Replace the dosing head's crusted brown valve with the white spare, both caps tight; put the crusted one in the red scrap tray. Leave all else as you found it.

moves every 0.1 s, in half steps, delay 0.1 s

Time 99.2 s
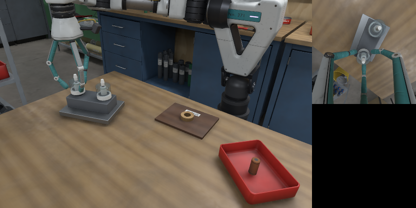C531 R438582415500600500460500408052t500468700i528516700m472516700e446527502

R502496501500504500500t500504500i497498500m503498500
R502496501500508500500t500506500i495497500m505497500
R502496499500516500500t500506500m505497500
R504498499500526500500t500503499i496498499m504498499
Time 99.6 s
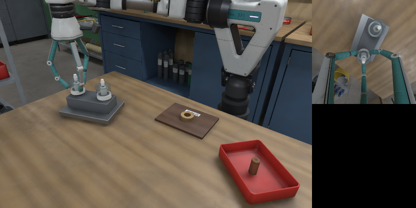C531 R438582415500600500458500409043t500472700i524514700m476514700e446527502

R504498499500550500500t500509497i490494497m510494497
R504498499500574500500i490494497m510494497e501494504
R504496499499606502500t500510497i490494497m512492496
R504496499499628502500t500512497i488493496m514491495
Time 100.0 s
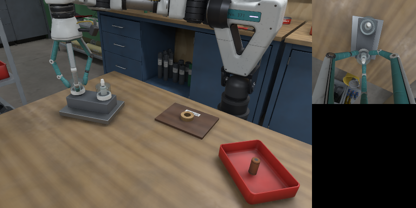C531 R438582415500600500431500428039t500474699i521512699m478513699e446527502

R504496499500642500500t500513497i486492496m516489495
R504496499500648500500
R504496499500650500500
R504496499500650500500i486491495m515489495e500498500
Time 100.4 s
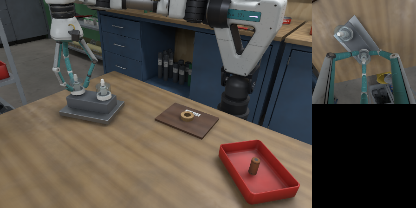C531 R438582415500600500400500503038t500475699i521513699m478514699e446527502

R504496499500650500500t500511497i487491495m514489495
R504496499500650500500t500509498i488492496m513489496
R504496499499650502500m512489496
R504496499499650502500e500498500
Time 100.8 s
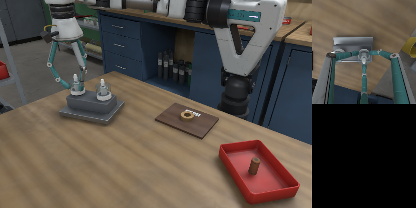C531 R438582415500600500440500580038t500475699i521513699m478514699e446526502

R504496499500650500500
R504496499500650500500
R504496499500650500500
R505496497500650500500e500498500
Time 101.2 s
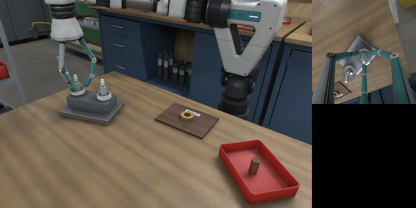C531 R438582415500600500526500597038t500475699i522513699m479514699e446526502

R505496497499650502500
R505496497499650502500t500509498i487494496m510489496
R505496497500648500500t500508498
R502496499500648500500m509489496e501496504
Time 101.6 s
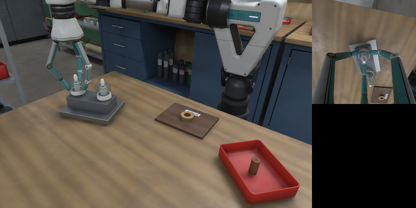C531 R438582415500600500592500540038t500475699i522512699m479514699e446526502

R502496499500650500500t500509498i486494496
R502496499500650500500t500510498i485494496m510489496
R503496497500650500500m510488496
R502496499500650500500t500511497
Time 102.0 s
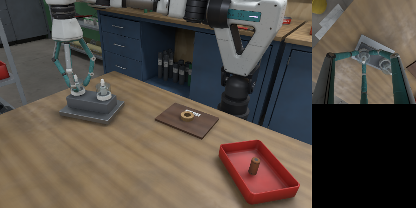C531 R438582415500600500589500454038t500474699i522512699m479513699e446525502

R502496499500650500500m510490496e500498500
R502496499500642500500t500511497i487495496
R502496499500600500500
R502496499500552500500
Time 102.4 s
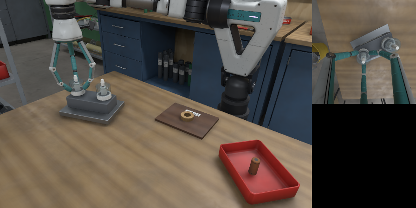C531 R438582415500600500522500402038t500473699i521512699m478512699e446525502

Rt500512497i487494496m512490496
hold
hold
R502496501499496502500t500509498i490495497m510492497
R502496501499492502500t500503499i497498499m503497499
